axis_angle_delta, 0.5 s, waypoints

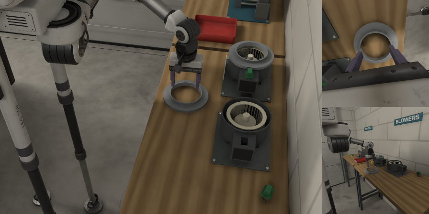R 564 216 79, 0 1 -100, -100 -5 0, 76. Base. Camera 717 -874 1035, -16 70 -70, 98 21 -1

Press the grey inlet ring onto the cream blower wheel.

position: 0.0 1.1 -2.7; rotation: 0.79 0.61 0.07 0.1
